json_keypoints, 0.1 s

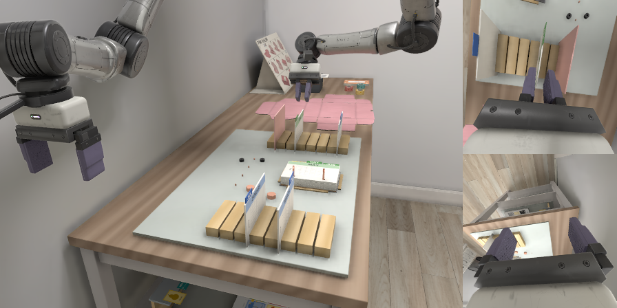R 580 -222 1005, 0 0 -100, 0 -100 0, 94. L -170 16 927, 57 0 -82, 0 -100 0, 18. Base. Camera 949 199 1224, -85 -34 -40, -34 94 -6
{"right": {"points": [580.0, -222.2, 1125.4, 580.0, -165.2, 1005.4, 580.1, -279.2, 1005.4]}, "left": {"points": [-238.7, 15.6, 1025.7, -169.8, -3.2, 927.4, -169.7, 34.4, 927.5]}, "base": [0.0, 0.0, 0.000]}

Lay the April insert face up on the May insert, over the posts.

{"right": {"points": [579.9, -222.1, 1125.3, 579.9, -165.2, 1005.3, 580.0, -279.2, 1005.4]}, "left": {"points": [-238.8, 15.8, 1021.2, -169.9, -3.0, 923.0, -169.8, 34.6, 923.1]}, "base": [-0.2, 0.0, 0.000]}
